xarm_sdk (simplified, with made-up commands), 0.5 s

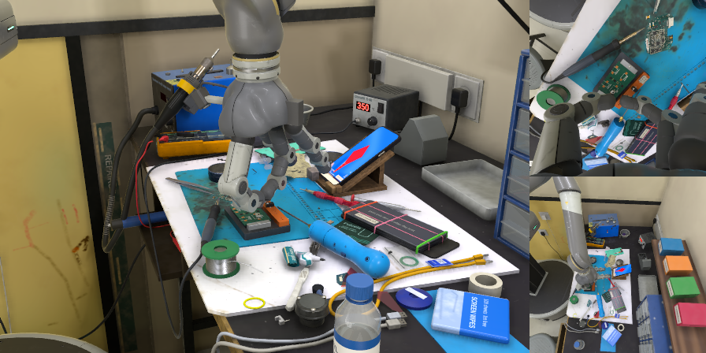R 506 -88 43, 3 3 -100, 67 74 4, 6, tips 0 -16 158, 30 125 157, 0 13 160, -30 125 157. Base. Camera 402 -833 381, 13 92 -37, 99 -15 -1
arm.set_servo_cartesian([506.5, -88.4, 42.6, 177.8, 0.1, 137.8])
arm.set_gripper_position(31)
arm.move_thumb(0.0, -15.5, 158.1)
arm.move_index(30.3, 125.0, 156.7)
arm.move_middle(0.0, 13.3, 159.9)
arm.move_ring(-30.3, 124.6, 156.8)
base.move(0.0, 0.0, 0.0)

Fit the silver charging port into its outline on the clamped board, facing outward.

arm.set_servo_cartesian([501.3, -93.2, 41.6, 177.8, 0.1, 104.5])
arm.set_gripper_position(33)
arm.move_thumb(0.0, -15.4, 158.2)
arm.move_index(30.3, 125.0, 156.9)
arm.move_middle(0.0, 13.8, 160.0)
arm.move_ring(-30.3, 124.7, 157.5)
base.move(-0.1, 0.0, 0.0)
